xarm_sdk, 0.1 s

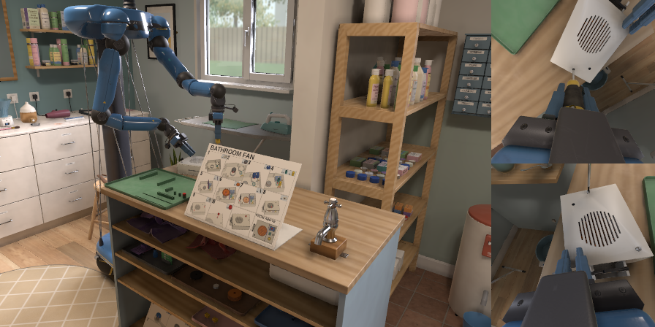R 405 -93 74, 76 -4 -65, -5 -100 0, 14. L 582 -166 203, 0 0 -100, -29 96 0, 33. Base. Camera 1185 -1917 639, -24 92 -30, 97 26 2
right.set_servo_cartesian([404.8, -93.3, 74.3, -179.7, -49.2, -3.1])
right.set_gripper_position(130)
left.set_servo_cartesian([582.3, -166.1, 203.1, 179.9, -0.2, -163.2])
left.set_gripper_position(295)
base.move(0.0, 0.0, 0.0)

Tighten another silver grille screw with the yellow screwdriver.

right.set_servo_cartesian([404.9, -94.4, 71.0, -179.9, -48.8, -3.1])
left.set_servo_cartesian([583.3, -165.7, 201.3, 180.3, -0.1, -162.8])
left.set_gripper_position(0)
base.move(0.0, -0.2, 0.0)
